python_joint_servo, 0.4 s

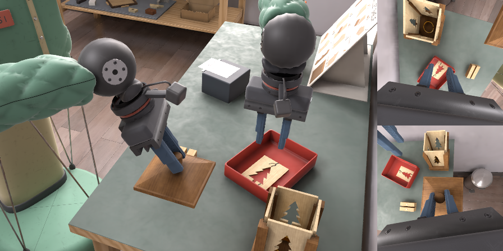R joints 94 42 -88 113 -104 68 -142, 790 -60 1023, 40 29 -87, 58 -81 0, 23. L joints 101 32 -99 87 99 -87 -15, 875 118 1010, 0 0 -100, -94 -35 0, 32. Torso joints 608. Camera 1154 -430 1511, -53 58 -62, 74 67 0
right.servo_j([1.635, 0.735, -1.544, 1.968, -1.822, 1.194, -2.474])
right.gripper.move(0.023)
left.servo_j([1.758, 0.565, -1.721, 1.523, 1.722, -1.522, -0.270])
left.gripper.move(0.032)
torso.move(0.608)

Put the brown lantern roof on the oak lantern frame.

right.servo_j([1.620, 0.544, -1.540, 1.675, -1.803, 1.166, -2.579])
right.gripper.move(0.000)
left.servo_j([1.788, 0.782, -1.719, 1.751, 1.717, -1.545, -0.257])
torso.move(0.610)
